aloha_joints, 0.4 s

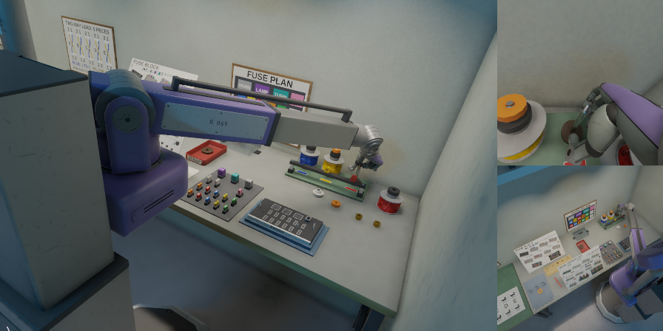R joints 37 79 263 30 -46 -16, 771 -418 80, 16 30 -94, 88 -48 0, 33, tips 15 12 110, 15 83 111, 7 36 87, -8 31 78, -18 32 70. Torso joints 689. Base. Camera -396 -541 656, 77 40 -49, 50 -86 10
[0.643, 1.375, 0.263, 0.515, -0.806, -0.276, 0.35, 0.015, 0.012, 0.110, 0.015, 0.083, 0.111, 0.007, 0.036, 0.087, -0.008, 0.031, 0.078, -0.018, 0.032, 0.070, 0.689, 0.000, 0.000, 0.000]

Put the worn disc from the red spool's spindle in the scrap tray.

[0.642, 1.302, 0.276, 0.550, -0.742, -0.327, 0.36, 0.015, 0.012, 0.110, 0.015, 0.084, 0.111, 0.007, 0.036, 0.086, -0.008, 0.031, 0.078, -0.018, 0.032, 0.071, 0.689, 0.000, 0.000, 0.000]
